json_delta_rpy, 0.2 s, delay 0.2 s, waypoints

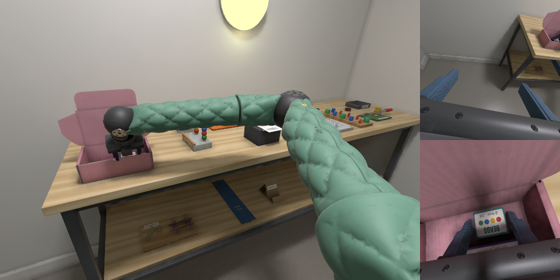R 850 -152 23, 56 -10 -82, -17 -99 0, 65. L 461 510 235, 77 -26 -58, -32 -95 0, 110. Base. Head -33 24. Camera 136 -47 387, 76 -50 -42, -54 -84 1

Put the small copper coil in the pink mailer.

{"right": {"position": {"x": -1.6, "y": 0.2, "z": 23.7}, "rotation": {"roll": 0.1, "pitch": -0.2, "yaw": 0.5}}, "left": {"position": {"x": -0.1, "y": 0.1, "z": 0.0}, "rotation": {"roll": 0.0, "pitch": -0.1, "yaw": 0.0}}, "base": {"forward": -0.3, "left": 0.6, "turn_left": 0.0}, "head": {"pan": 0.6, "tilt": 0.1}}
